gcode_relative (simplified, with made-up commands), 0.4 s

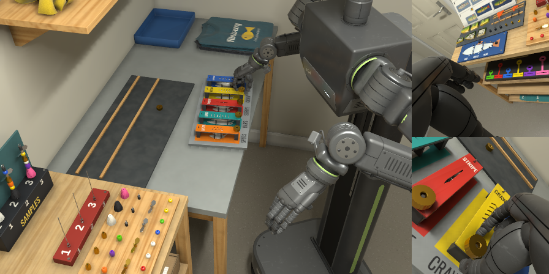R 175 -464 884, -2 1 -100, 95 -32 -2, 20, tips 13 17 104, 12 61 105, 6 37 55, -8 35 49, -18 34 44. L 379 390 1194, 0 0 -100, -99 -17 0, 81, tips 13 10 103, 18 -89 104, 3 -90 105, -11 -90 102, -24 -88 86. Base. Camera 698 927 1963, -19 -72 -67, -96 27 -2

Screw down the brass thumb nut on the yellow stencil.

T1 G91 G1 X0.4 Y0.6 Z0.3 A-0.6 B-0.1 C49.6 S21.8
T1 M100 (index) -0.1 1.7 -0.1
T1 M100 (middle) 0.0 0.3 4.1
T1 M100 (ring) 0.0 0.7 3.4
T1 M100 (little) -0.1 -0.8 3.4
T2 G91 G1 X0.2 Y-0.2 Z0.0
